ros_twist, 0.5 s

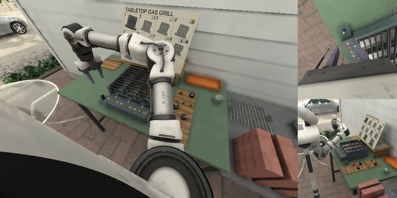R 537 488 1065, 0 0 -100, 98 -19 0, 53. Base. Head 24 50. Camera 240 31 1426, 59 26 -77, 41 -91 0

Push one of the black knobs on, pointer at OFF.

twist: {linear: {x: 0.067, y: -0.217, z: -0.028}, angular: {x: 0.00, y: 0.00, z: 0.00}}
gripper: {position: 0.053}
cmd_vel: {linear: {x: 0.000, y: 0.000}, angular: {z: 0.000}}
head: {pan: 0.00, tilt: 0.00}
